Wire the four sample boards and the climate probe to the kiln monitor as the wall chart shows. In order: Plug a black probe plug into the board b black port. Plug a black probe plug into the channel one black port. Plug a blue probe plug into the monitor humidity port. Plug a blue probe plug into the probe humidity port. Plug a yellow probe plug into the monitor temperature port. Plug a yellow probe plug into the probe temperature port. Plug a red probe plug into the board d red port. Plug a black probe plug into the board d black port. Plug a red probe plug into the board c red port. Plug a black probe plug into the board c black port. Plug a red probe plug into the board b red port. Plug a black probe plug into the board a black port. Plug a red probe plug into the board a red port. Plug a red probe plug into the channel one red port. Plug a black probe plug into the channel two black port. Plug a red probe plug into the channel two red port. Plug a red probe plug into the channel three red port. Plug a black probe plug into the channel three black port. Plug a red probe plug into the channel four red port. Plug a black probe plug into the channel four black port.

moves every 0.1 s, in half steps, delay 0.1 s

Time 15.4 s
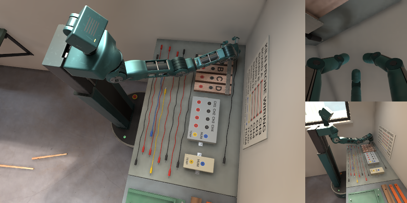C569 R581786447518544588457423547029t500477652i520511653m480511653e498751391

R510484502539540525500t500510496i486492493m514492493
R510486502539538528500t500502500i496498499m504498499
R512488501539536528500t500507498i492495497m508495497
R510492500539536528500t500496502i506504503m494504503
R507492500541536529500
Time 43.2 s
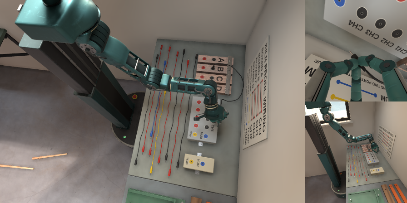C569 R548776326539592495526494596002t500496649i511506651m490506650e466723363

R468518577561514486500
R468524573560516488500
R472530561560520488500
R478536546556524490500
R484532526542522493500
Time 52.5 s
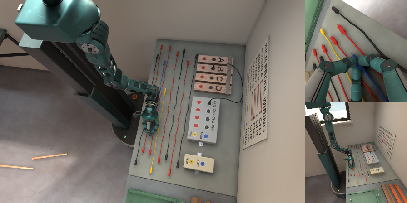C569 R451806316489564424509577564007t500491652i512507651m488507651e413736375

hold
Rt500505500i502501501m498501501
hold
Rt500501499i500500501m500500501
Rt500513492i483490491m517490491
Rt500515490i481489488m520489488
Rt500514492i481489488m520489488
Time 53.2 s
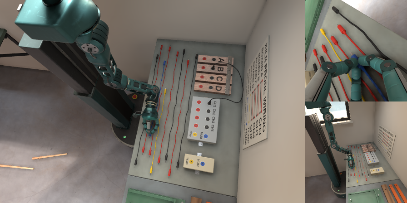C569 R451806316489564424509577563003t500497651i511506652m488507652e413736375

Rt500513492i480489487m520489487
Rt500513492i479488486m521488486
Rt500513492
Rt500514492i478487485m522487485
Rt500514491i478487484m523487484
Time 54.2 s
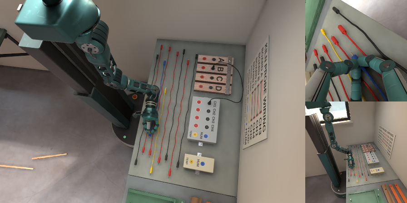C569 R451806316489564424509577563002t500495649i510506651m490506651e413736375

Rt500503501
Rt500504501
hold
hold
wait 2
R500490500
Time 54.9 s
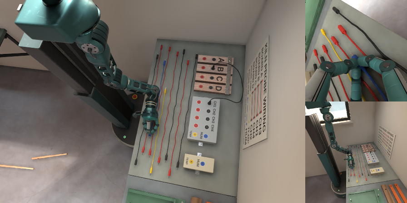C569 R451806316489564424509577563002t500495650i510506651m490506651e413736375

R500476500500502500500
R508468499501516498500
R521470498503532495500
R552468492508544489500
R580464487513550482500
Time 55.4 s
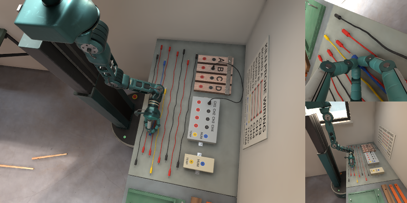C569 R454800316479566428522575563002t500495650i510506651m490506651e415736375

R602460483520550478500
R613460479526544474500
R616460477531538470500
R613460474534534465500
R610460475538528463500
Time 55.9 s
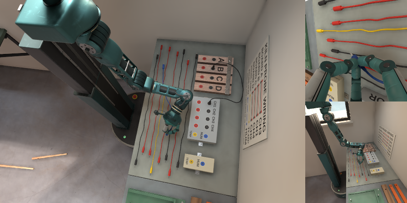C569 R482790312473586457563550560002t500495650i510506651m490506651e445733368

R605464476539522461500
R599468477539516459500
R594470478538512456500
R584478481538508453500
R575486484534506451500
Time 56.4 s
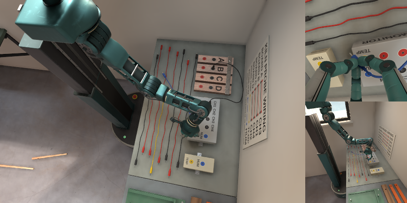C569 R511781307504600494583500556002t500495650i510506651m490506651e464722353

R564496486533506450500
R551506490533508450500
R539518493531512449500
R525526496529514452500
R510526500522512462500
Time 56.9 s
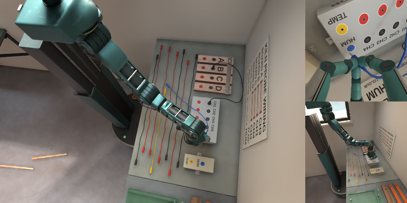C569 R527782304549585521574447542002t500495650i510506651m490506651e462719342

R502522501516510474500
R499512502506506487500
hold
R499502502
hold
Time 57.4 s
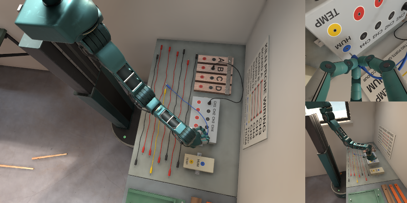C569 R528785304563574525567432532002t500495650i510506651m490506651e456722341

hold
hold
R500508500504500498500
R500514500505500496500
R500516500504500498500
R500514500
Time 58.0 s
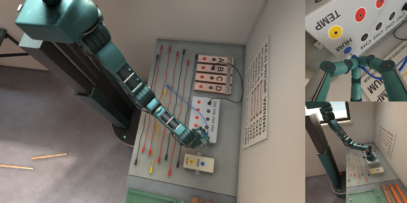C569 R528787304564572527565431530002t500495650i510506651m490506651e456721340

R500514500
R500516500
R500510500
R499506502500500500500
hold
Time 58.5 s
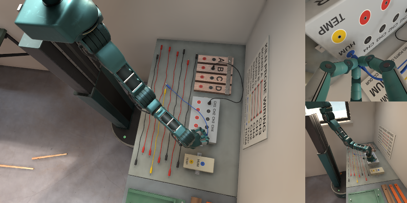C569 R528790304564572527565430530002t500495650i510506651m490506651e457720339

hold
R500514500
R499522502
R499524502
R496524502
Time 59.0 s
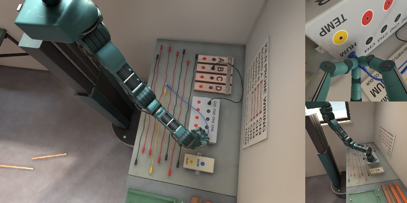C569 R528791304565571527564430530002t500495650i510506651m490506651e458720339

R499522502
R499518502
hold
hold
R499516502
R499518502
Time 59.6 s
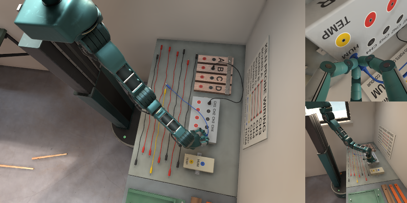C569 R528793304565571527564429530002t500495650i510506651m490506651e458719338

R499518502
hold
hold
hold
Rt500498503i497498499m501499500
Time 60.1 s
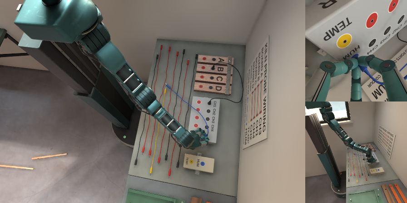C569 R528793304565571527564429530002t500495650i510506651m490506651e458719338

Rt500501500i495497498m505497498
R500514503t500514491i479488486m520488486
Rt500525481i467481471m533481471
Rt500525479i463479465m536479465
Rt500522482
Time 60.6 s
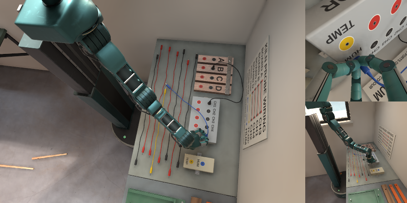C569 R528795304565571527565430530000t500502647i511506652m490506651e458719338

Rt500499501
Rt500494503
Rt500495503
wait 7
R500502503
hold
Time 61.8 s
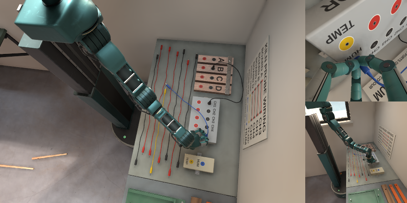C569 R528795304564571527565430530000t500499648i510506652m490506651e458719338

R500508503
R500512503
R500512503
hold
hold
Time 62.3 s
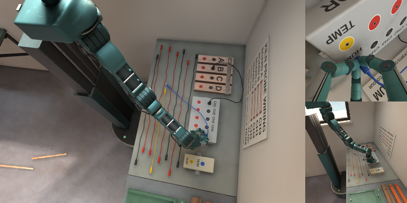C569 R528795304565571527564430530000t500499648i510506652m490506651e459719337

R502506501t500499500i479488485m521488485
R500502500t500501500i499500500m500500501
R502500501t500499500i501500500m499500500
R502500501t500498500i502501500m498501500
Rt500491502i504502500m496502500
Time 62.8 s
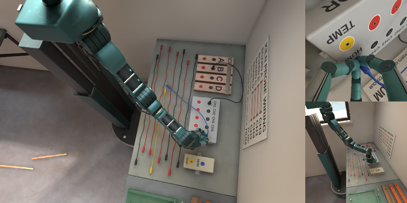C569 R528795304564572527565430530001t500499648i511507652m489506652e458719338

R502496501t500488502i505503500m495503500
R503490502t500487503i507504500m493504500
R503486502t500488503m496503500
R500486503t500490503i501501500m499501500
R502486501t500492503i499499501
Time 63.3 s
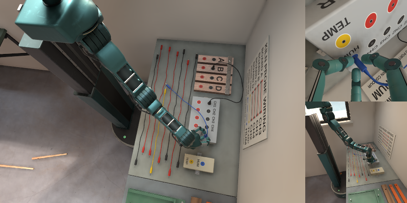C569 R528793304564572527565430530022t500485651i518511652m482510652e458719338

R502492501t500497501m501499501
Rt500501500
hold
hold
Rt500511500i492495500m508495500
Rt500512500i481489489m519489489
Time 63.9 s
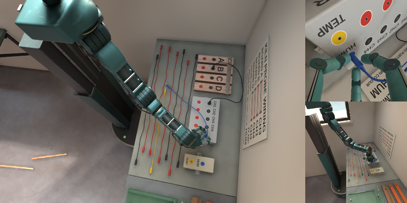C569 R529791305564572527565430530024t500480653i517510653m483510653e458720339

Ri481489489m519489489
Ri481489488m519489488
Rt500506498i482489488m518489488
Rt500508497
Rt500510496
Rt500511495
Rt500512494
hold
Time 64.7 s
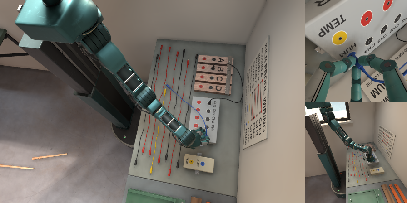C569 R528791305564572527565431530008t500491653i512507652m488507652e458720339

hold
Rt500513493i487492492m514492492
Rt500525483i473484479m528484479
Rt500534474i463478465m538478465
Rt500526479i465480467m535480466
Rt500524481
hold
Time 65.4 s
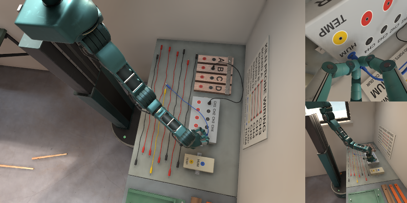C569 R528791304564572527565431530000t500500648i510506651m490506651e458720339

hold
Rt500494503
Rt500491504
Rt500492504
Rt500499500
Rt500504498
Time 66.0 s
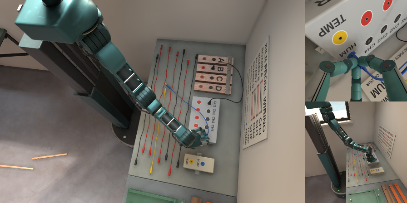C569 R528791304564572527565430530004t500493651i510506651m490506651e458720339

hold
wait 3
R499508502502500494500
R496516499502500490500
R496520499
R497524500
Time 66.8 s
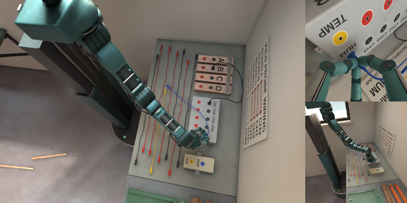C569 R528791304567568528562427529003t500495650i511506651m490506651e457720339

R499522502500500503500
hold
R496520502
hold
R498518503
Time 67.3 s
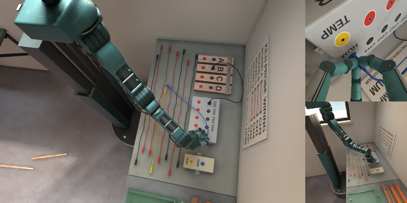C569 R528792304569567528560426529002t500495650i510506651m490506651e457720338

hold
hold
hold
R498504503i472484477m528484476
R498498503t500501500i489494494m511494494
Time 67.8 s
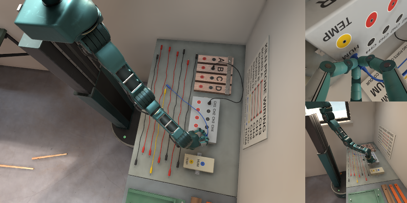C569 R528793304568567528561426529002t500495650i510506651m490506651e457720338

R499498502t500499500i501500500m499500500
Rt500499500i501501500
R499498502t500498500i502501500m498501500
R500496500t500497500i502501500m498501500
R496492499t500492500i506503500m495503500
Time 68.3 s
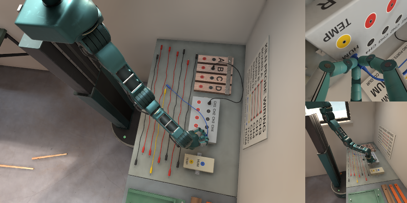C569 R528793304568568528562427529006t500494650i512507651m488507651e456721339

R489486495t500490501i506504501m493504501
R479476492t500491502
R472464490i501501501m498501501
R466452486t500497501m501500501
R458444483501500498500
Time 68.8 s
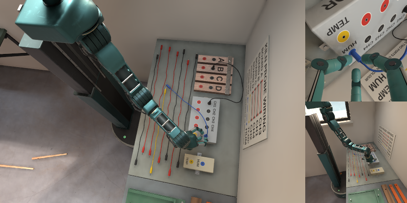C569 R524787303567568528562427529023t500482652i518510652m482511652e453723340

R452440481508498489500
R442438481514498476500
R431428481519498467500
R419422483519498462500
R415418485518498461500
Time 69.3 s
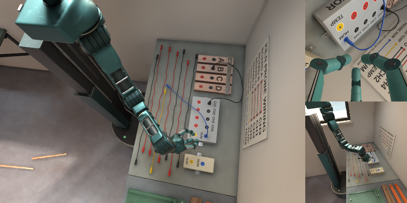C569 R510770298577555534550416523023t500481652i517510652m483510653e442727340

R419422487514500463500
R435438491509500470500
R456460496508500479500
R478480497505498489500
hold
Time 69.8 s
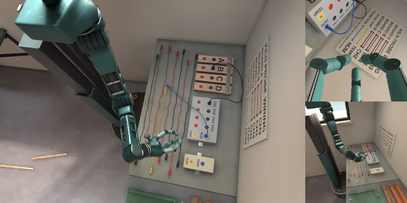C569 R491751295589527538524404513023t500481652i517510652m483510653e430728339

hold
R502500501
B500500499
B496500492
B489500479
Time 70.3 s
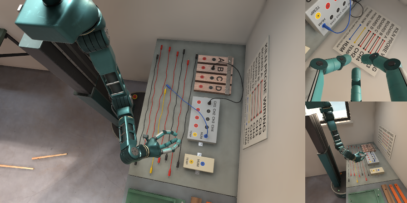C569 R490750295589525539522403512023t500481652i517510652m483510653e430728338

R496500499 B481501465
R491498499 B474501451
R491496499500502497500 B469502441
B465502433
R497500500 B462502429
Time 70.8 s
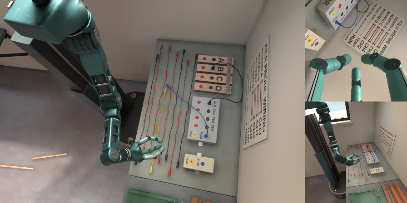C569 R467750286594525525523403509023t500481652i517510652m483510653e413728338

B461503428
B462503428
B464502434
B469502443
R503500502 B474501452
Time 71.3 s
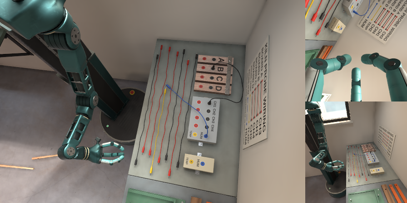C569 R420750279597524499524403502023t500481652i517510652m483510653e382728344

B481501465
R508502499 B489501479
B498500492
R507502497 B509500499
B522500498
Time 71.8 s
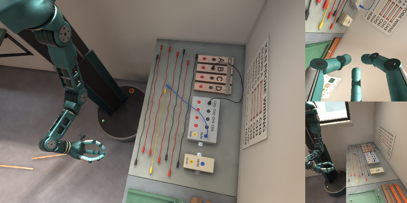C569 R400750280596524488524403500023t500481652i517510652m483510653e370728349

B535500495
B546500493
B555500492
B560500492
B562500491
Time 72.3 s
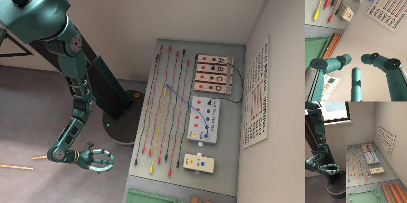C569 R414750266596524487524403499023t500481652i517510652m483510653e385728335

B560500492
B556500492
B548500494
B537500495
B524500497
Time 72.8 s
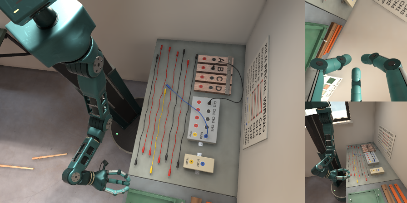C569 R434750243596525485525403498023t500481652i517510652m483510653e406728314

R494496505500500500500
hold
hold
hold
hold
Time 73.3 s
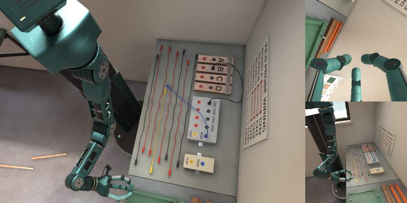C569 R436750239596525484525403498023t500481652i517510652m483510653e409728309

hold
hold
hold
R498498503
hold
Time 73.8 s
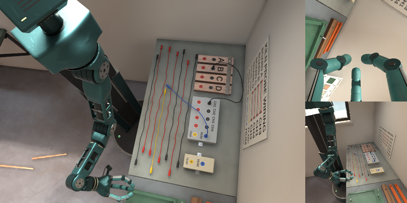C569 R437750239596525484525403498023t500481652i517510652m483510653e409728309

R503502502
R519514515506502502500
R536526535515506503500
R555540561523508506500
R570550578529512508500
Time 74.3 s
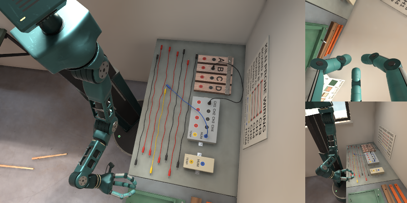C569 R441753243595527483526404493023t500481652i517510652m483510653e412730313

R576556587532512510500
R576556590534512511500
R573552590534512511500
R569550593532512513500
R565548599533510516500
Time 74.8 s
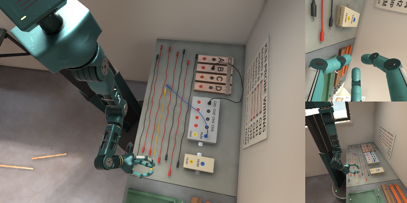C569 R460768266590541483532413462023t500481652i517510652m483510653e421736334

R561544601533510516500
R559540605533510519500
R555538607533508519500
R551534609533504519500
R546532613532502520500
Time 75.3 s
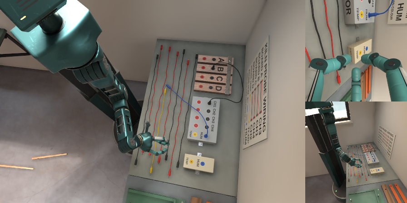C569 R476780294579560490540436435023t500481652i517510652m483510653e420736352

R539530615533502523500
R535526617533500526500
R528522620534498529500
R522520623533496530500
R516518624533496533500
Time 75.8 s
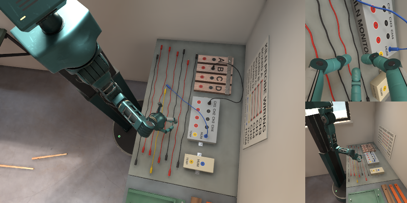C569 R486788326563578508550468420023t500481652i517510652m483510653e412735354

R513512624534496536500
R510506625534494539500
R508502625533494543500
R504500620529494549500
R499498609525492554500
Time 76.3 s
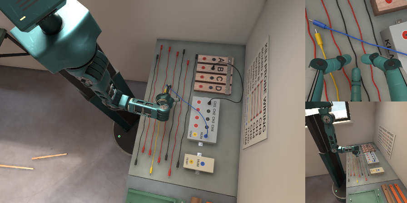C569 R487792361531589534556511418023t500481652i517510652m483510653e416736345

R500500590518492559500
R500502570510492558500
R501502544504492547500
R502502521499494533500
R501502508500498517500
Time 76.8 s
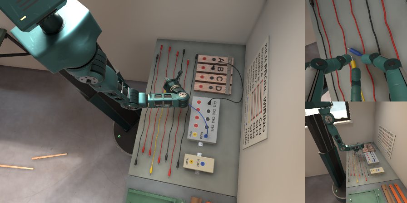C569 R484793383483588544546547425023t500481652i517510652m483510653e438735343

R499500502501500506500
hold
hold
R503500500
R503508500e500508500
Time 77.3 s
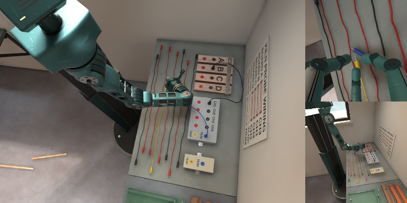C569 R484793384475587543543550425023t500481652i517510652m483510653e443734344

R502518501e500518500
R500522500e500524500
R500516500e500518500
hold
hold
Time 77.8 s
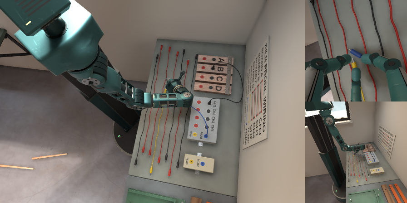C569 R484797384475587544543550425023t500481652i517510652m483510653e443738344

hold
hold
R497508505510498507500
R493518510522496513500
R494526513526494516500
R495532511522496513500
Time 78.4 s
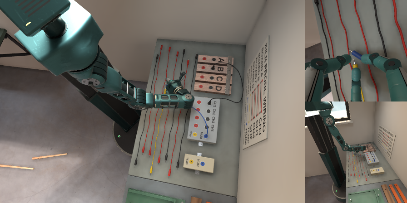C569 R483799386470581550541558430023t500481652i517510652m483510653e447737344

R496528509518498510500
R495520507
R493512503
R488506496
R487504494
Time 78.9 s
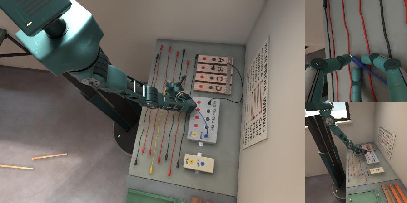C569 R482805388464572559538569439023t500481652i517510652m483510653e460732343

hold
R498500499
hold
hold
hold
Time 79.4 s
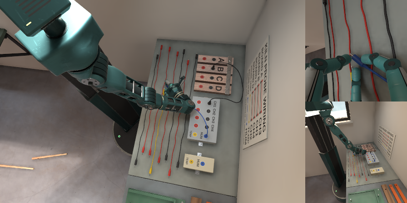C569 R480805387464572559538569439023t500481652i517510652m483510653e458733343

hold
hold
hold
hold
hold
